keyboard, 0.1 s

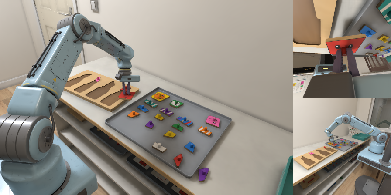R -91 547 875, 4 91 -41, 100 -5 -1, 11. Base. Camera 637, 2 55 83, 100 -4 0

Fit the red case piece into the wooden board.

> a27 f1 w4 e5 x11
